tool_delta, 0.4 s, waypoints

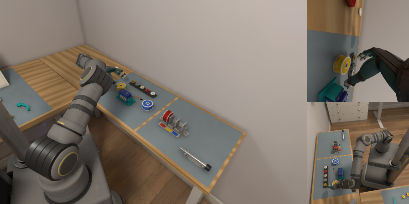R -157 573 829, 66 71 -25, 36 0 93, 75, tips 13 -5 105, 17 83 105, 3 83 105. Base. Camera 629, 4 66 75, 100 -6 0

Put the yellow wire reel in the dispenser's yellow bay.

R510500511500500500499t500500500i500500500m500501500
